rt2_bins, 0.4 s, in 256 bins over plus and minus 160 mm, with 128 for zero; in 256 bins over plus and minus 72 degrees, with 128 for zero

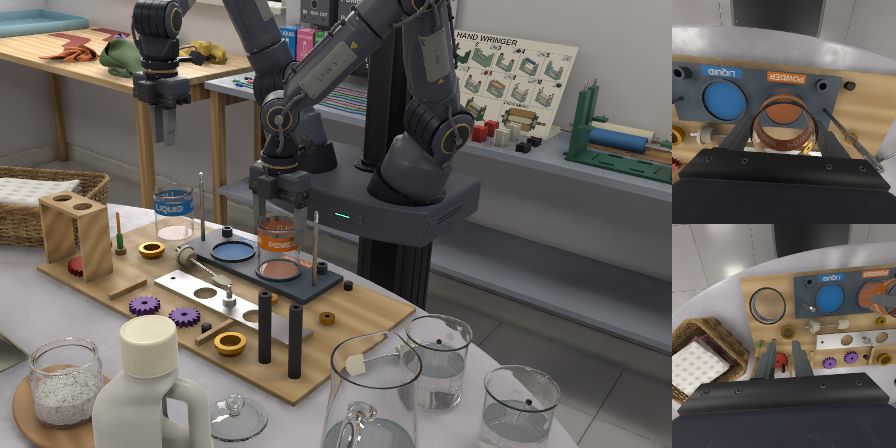R 419 -204 971, 1 0 -100, 0 100 0, 22. L 380 58 840, 0 0 -100, 0 100 0, 84. Base. Camera 1292 822 1385, -75 -52 -41, -59 81 5

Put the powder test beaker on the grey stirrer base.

0 128 128 128 128 128 128 204 128 128 126 128 128 128 31 128 128 128
